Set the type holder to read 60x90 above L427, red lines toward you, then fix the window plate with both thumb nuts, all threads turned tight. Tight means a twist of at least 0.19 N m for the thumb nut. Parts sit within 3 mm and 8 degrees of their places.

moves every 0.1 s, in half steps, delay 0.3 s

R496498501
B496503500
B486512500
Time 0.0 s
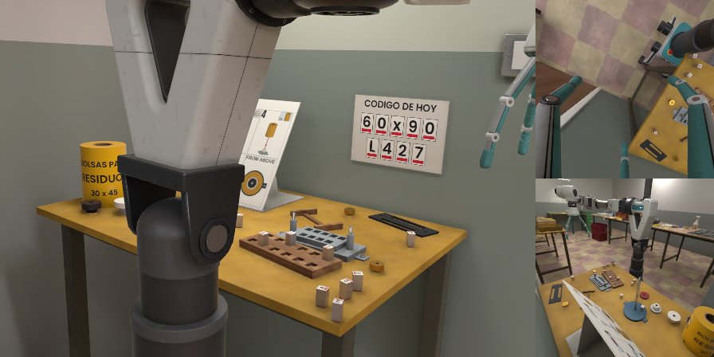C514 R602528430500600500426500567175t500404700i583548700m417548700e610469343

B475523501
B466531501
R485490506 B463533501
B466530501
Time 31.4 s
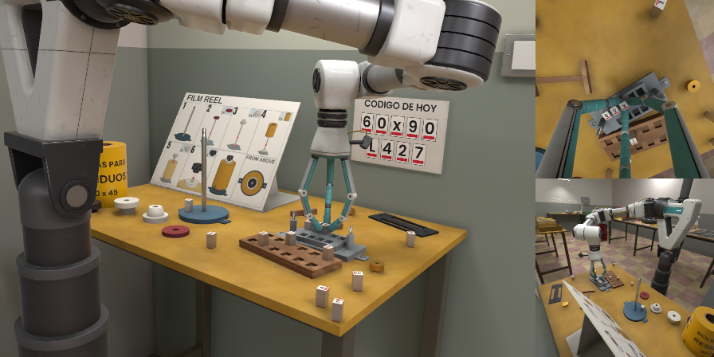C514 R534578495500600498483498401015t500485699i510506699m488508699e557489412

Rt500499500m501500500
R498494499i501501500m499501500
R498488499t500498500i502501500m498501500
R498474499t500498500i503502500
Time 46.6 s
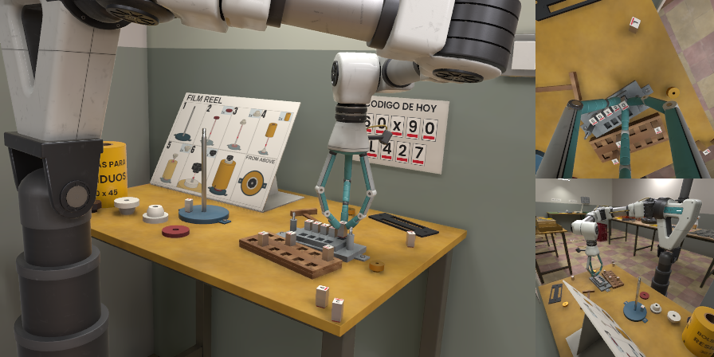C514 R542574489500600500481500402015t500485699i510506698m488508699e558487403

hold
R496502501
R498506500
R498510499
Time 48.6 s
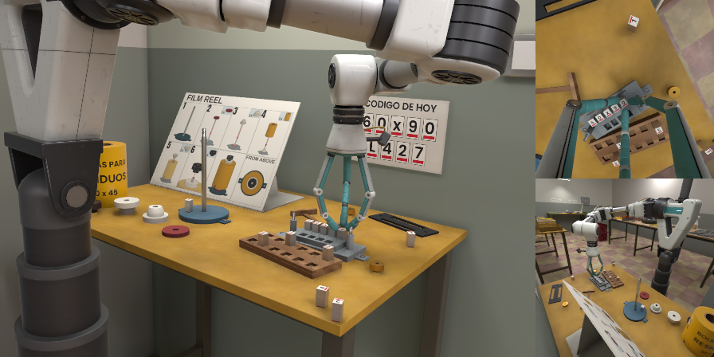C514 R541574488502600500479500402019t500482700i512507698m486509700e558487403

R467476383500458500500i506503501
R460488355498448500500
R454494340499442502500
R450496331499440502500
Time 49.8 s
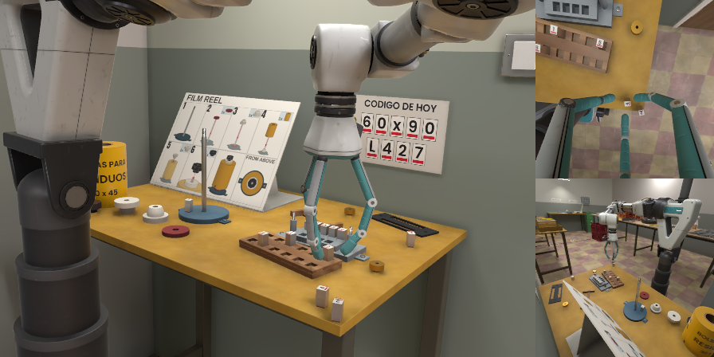C514 R526566431500600501549501413041t500473700i523513700m477514700e539473347

R498532499
hold
R496506501
hold
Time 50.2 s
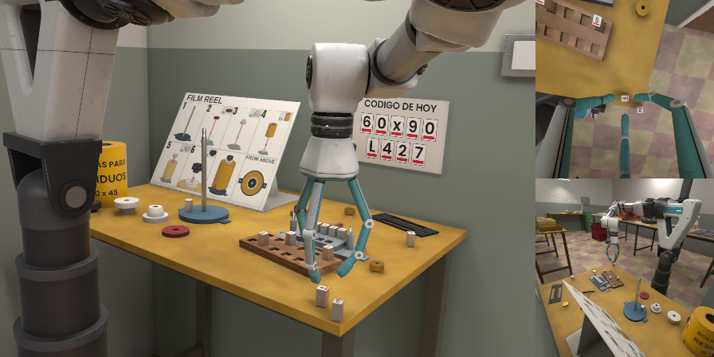C514 R525573427500600500554500416041t500473700i523513700m477514700e536472343

hold
hold
R498508500t500506500i495497500m505497500
R498520500t500512500i490494500m510494500
R498526500t500512500i489494500m510493500
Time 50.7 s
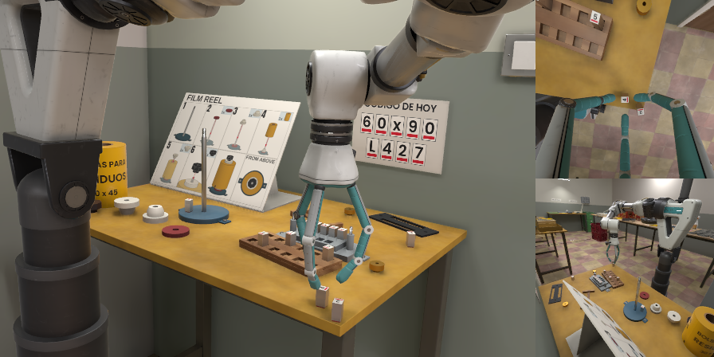C514 R525575427500600500553500416041t500473700i523513700m477514700e536473344

R498526500t500503499i496498499m503497499
R498518500t500503499i496498499m504497499
R496512501t500501500i499499500m501500500
Rt500504499i496497499m504498499
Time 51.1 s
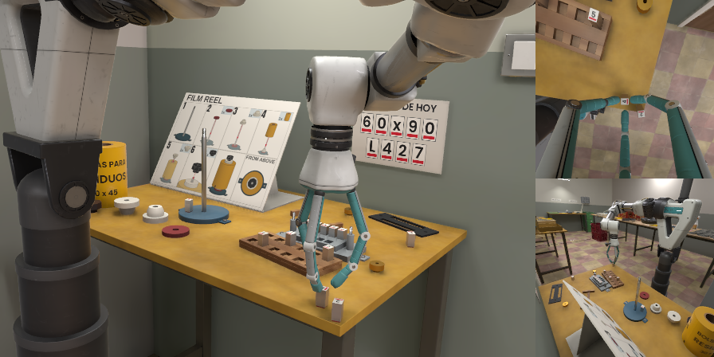C514 R525577427500600500553500415020t500484700i514508700m486508700e537473345

Rt500503499
hold
Rt500502500
hold
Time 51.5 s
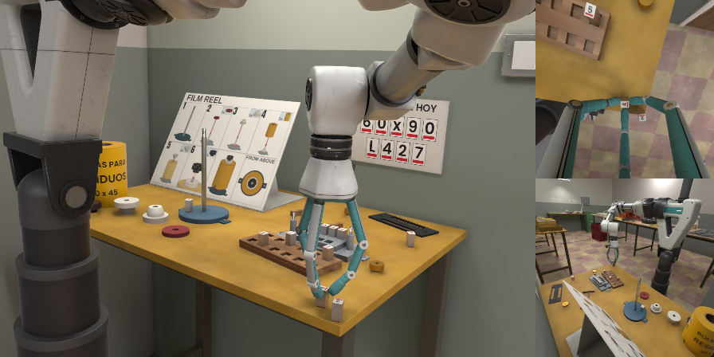C514 R525580427500600500553500415016t500485699i513508699m489507699e538474346

hold
R498492500
R498482500
R498464500
R496446501
R496432507500506500500
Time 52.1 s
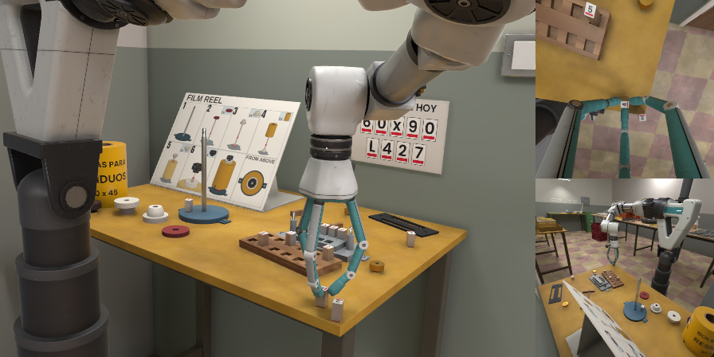C514 R525580427500600500553500415015t500485699i512508699m490506698e538474346

R499424519500514500500
R498432544500534500500
R499444572500556500500
R500464607500584500500e570528600
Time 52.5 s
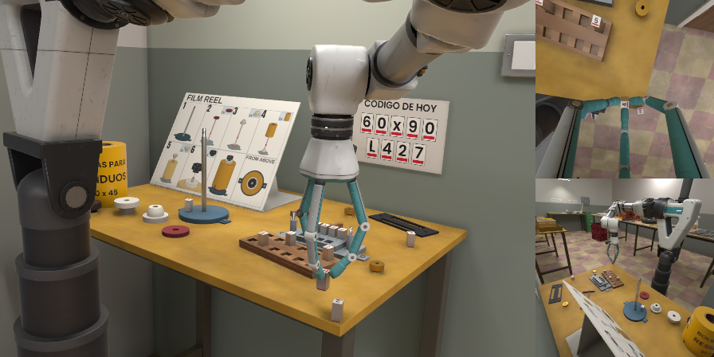C514 R525572427500600500552500415015t500485699i512508699m490506698e536472344

R498480634500606500500e582532640
R499490655498622499500
R498494665500630498500
R498496667500634498500
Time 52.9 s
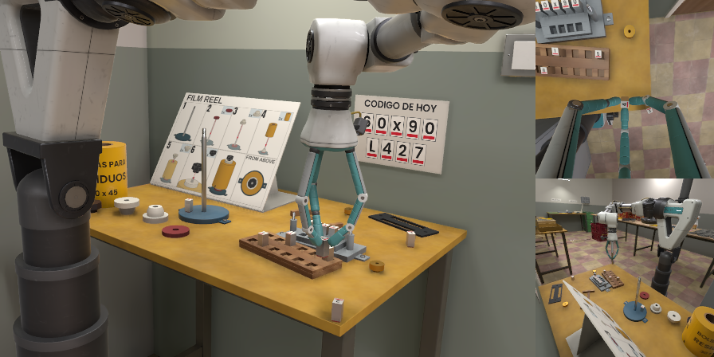C514 R525563440500600500521500402015t500485699i512508699m490506698e542475352

R496498666501632498500
R496500649501622498500e522524649
R495506631501606498500
R497516597501582498500
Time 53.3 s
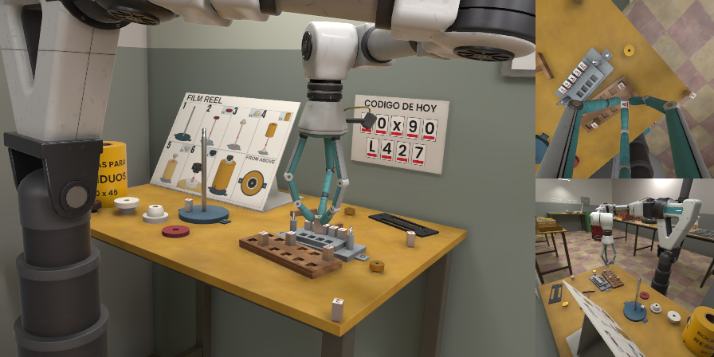C514 R526563466500600499451499413015t500485699i512508699m490506698e555480381

R498530566502556500500
R498542535502532500500
R498548517t500503499i498496499
R497542505
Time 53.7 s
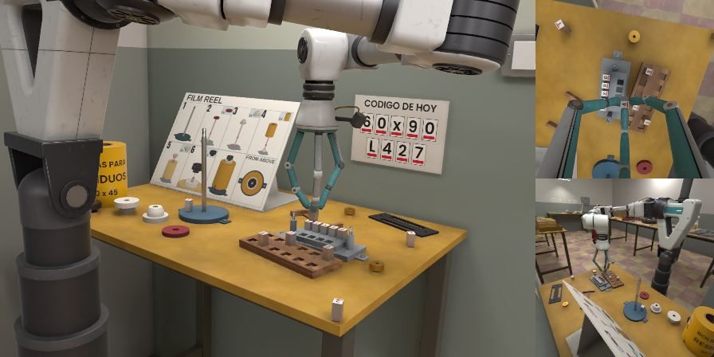C514 R526565487501600499412500453015t500485699i512508699m490506698e558485404

R496530501
hold
R496506499
hold
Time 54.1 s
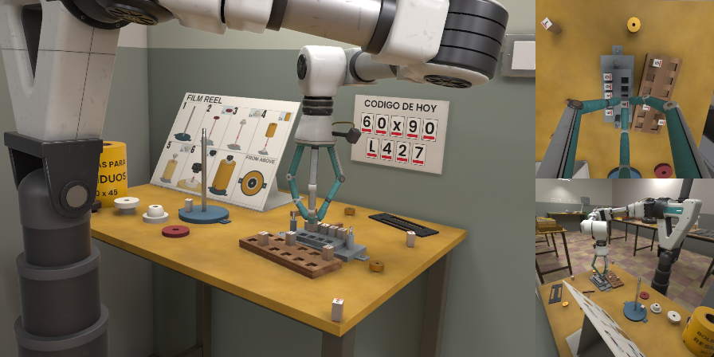C514 R526572490500600499408500462014t500485699i512508699m490506698e558488409

hold
hold
R498498500500502498500
hold
R496500501
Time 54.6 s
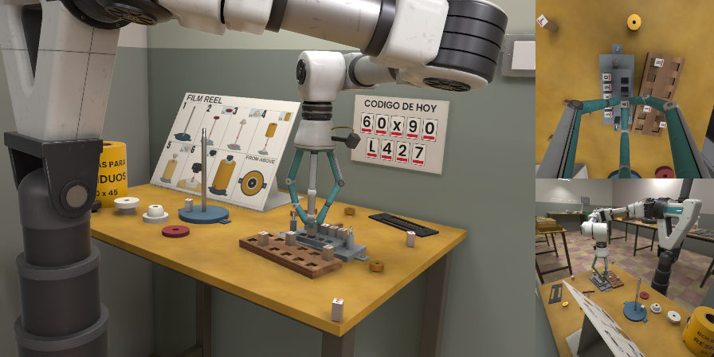C514 R526574490500600499408500462014t500485699i513508699m490506698e558489409

R496502501
R496506501
R498508500
R498510500
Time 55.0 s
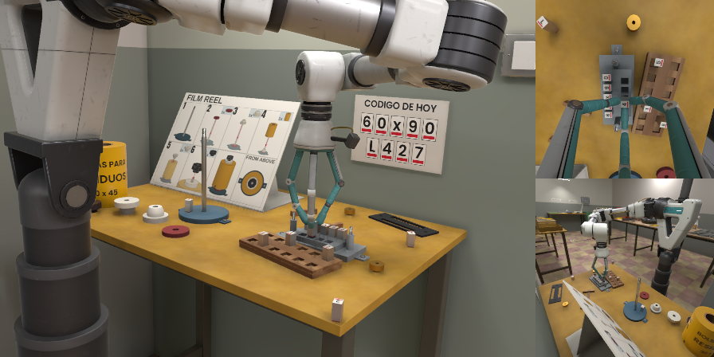C514 R526574490501600499407501463014t500485699i513508699m490506698e557490409

R498510500
R496510501
hold
R498502499
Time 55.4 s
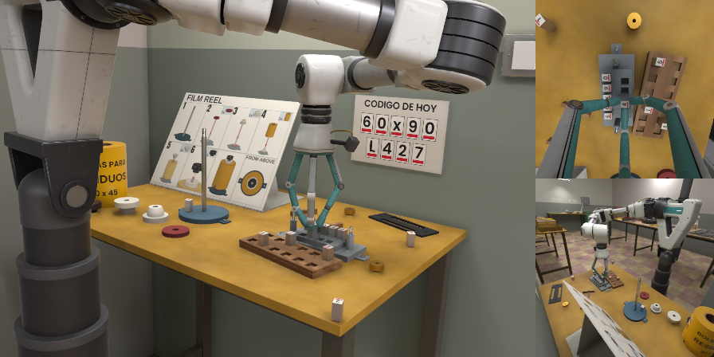C514 R526576490501600499407501463014t500485699i513508699m490506698e557490409

R498500499
hold
hold
hold
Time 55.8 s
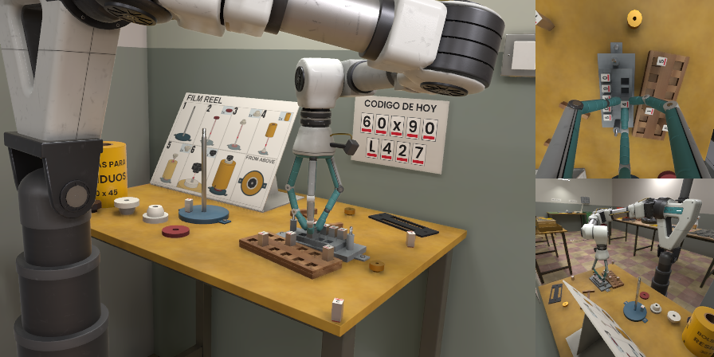C514 R526577490501600499407501463014t500485699i513508699m490506698e557491409

Rt500501500i499498500
Rt500501500i500500501
R498490500t500499500i501500500m499501500
R498482500t500498500i501501499m498501500
R498466500t500497500i502501499m497502500
R502452500t500497500i503501500m497502500
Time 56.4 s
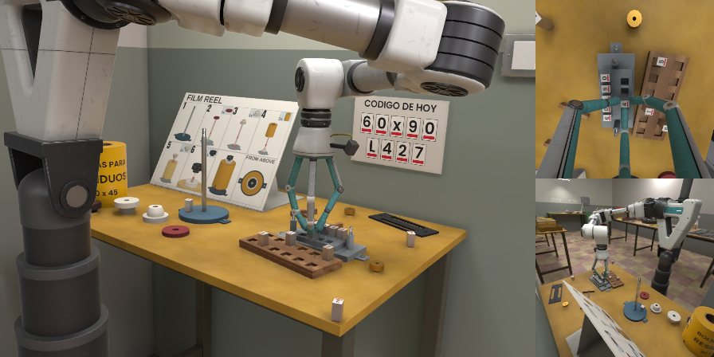C514 R526577490501600499407501463015t500485700i513508700m490505698e557491409

R517444502500504500500t500492500i507504500m491505501
R536446505500510500500t500491500i508504500m490506501
R566460508500518500500
R594472512500524500500e503478481
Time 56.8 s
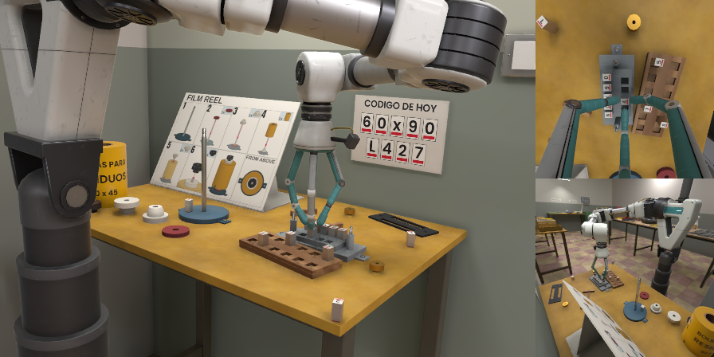C514 R526573490501600499407501463021t500482700i515509699m487507698e558489409

R623486513500530500500m498501500
R644492514500534500500
R655496517502538500500
R655498517502538500500
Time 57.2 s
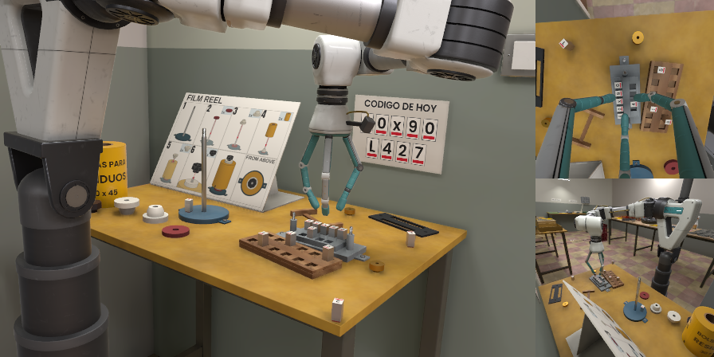C514 R535566491501600499405501470040t500473700i523513699m478513699e558486407

R640500515502534500500
R618504512501528498500
R587514509501522498500
R559526506501516498500
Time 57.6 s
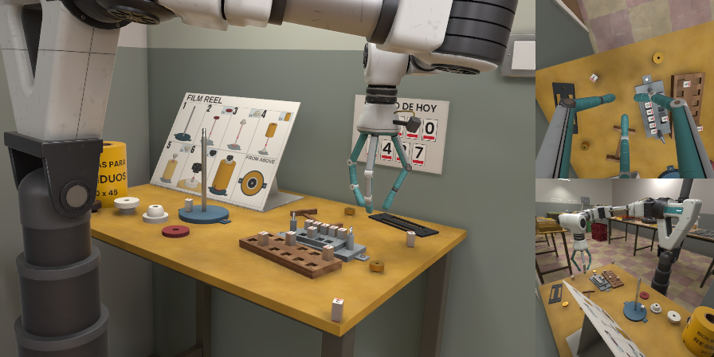C514 R560565494500600499401500490041t500473700i523513699m476514699e558484406

R532538502
R513542503
R502536500
R498526500500500498500
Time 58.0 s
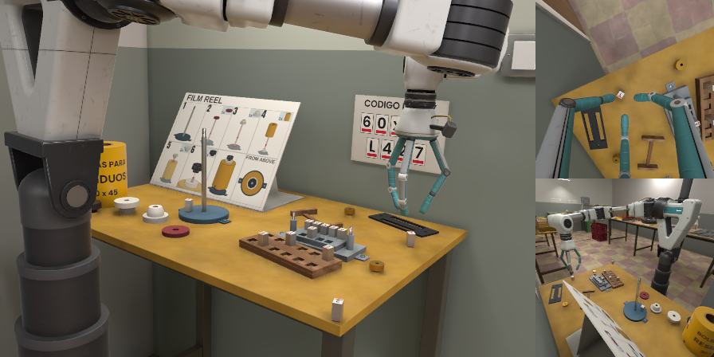C514 R576568496499600500400499504041t500473700i523513699m476514699e558485409

R498514499
hold
hold
hold
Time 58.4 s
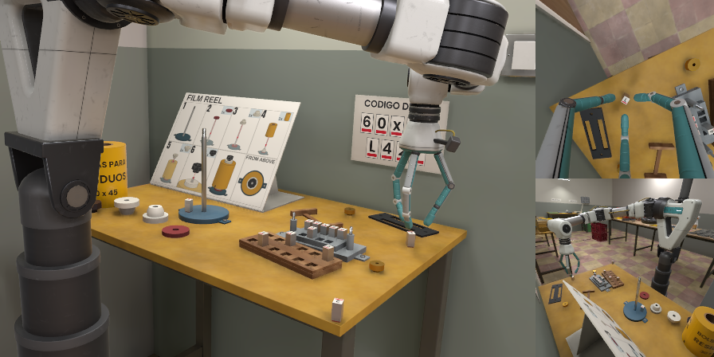C514 R579574496500600500400500506041t500473700i523513699m476514699e558488410

hold
R496508501t500506500i495497500m504498500
R496518501500498500500t500512500i490495500m509495500
R496526501t500512500i490494500m510494500
R498524500t500506500i496498500m509495500
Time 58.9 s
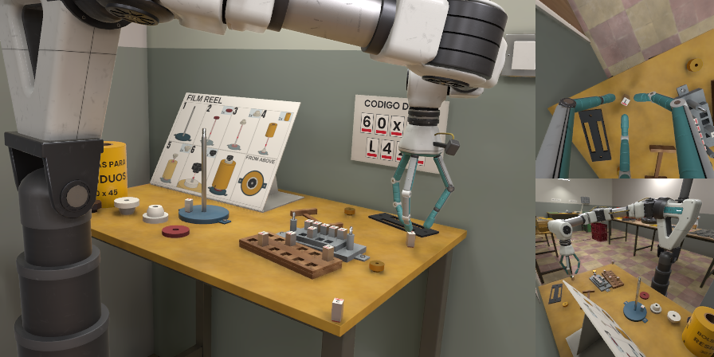C514 R579575496500600500400500506041t500473700i523513699m476514699e558488410

R498518500t500504500i496498500m504498500
R496510501t500502499i498499499m501499499
Rt500503499i496498499m502499499
hold
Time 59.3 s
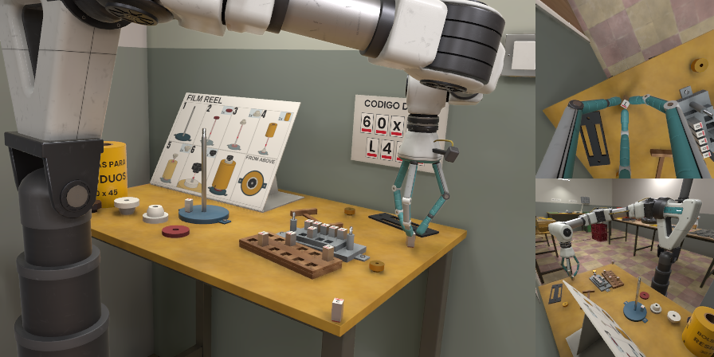C514 R579579496500600500400500505017t500486700i513508699m487508699e557490411

hold
hold
R498492500
R498482499
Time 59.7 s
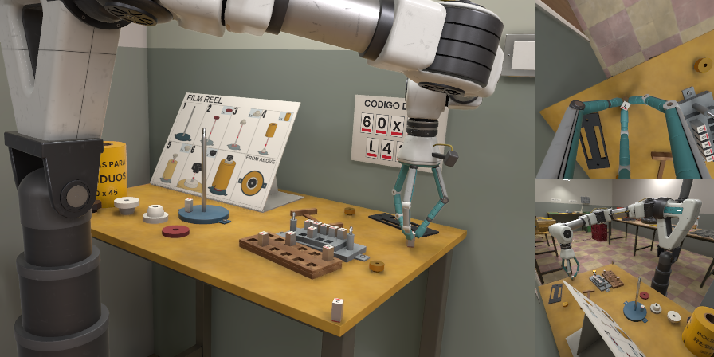C514 R578580496500600500400500505014t500489699i513507699m487507699e557491411

R498464499
R496444499500498500500
R492428500500494500500
R487422499500486500500
